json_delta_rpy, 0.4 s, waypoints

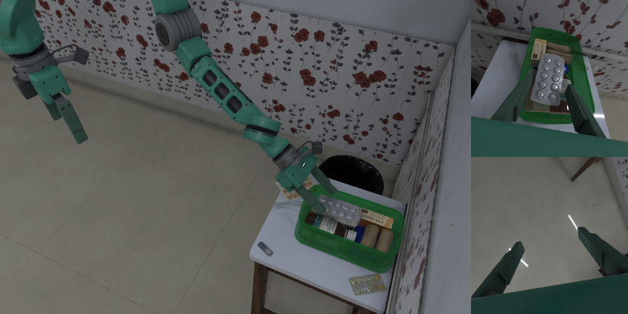R 299 -130 789, 7 9 -99, 99 14 8, 104. L 627 340 546, 75 32 -58, 40 -92 0, 61. Base. Camera 991 -192 1289, -59 41 -70, 57 82 0

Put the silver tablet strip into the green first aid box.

{"left": {"position": {"x": -2.4, "y": -0.9, "z": 6.0}}, "base": {"forward": 0.2, "left": -0.1, "turn_left": 0.0}}
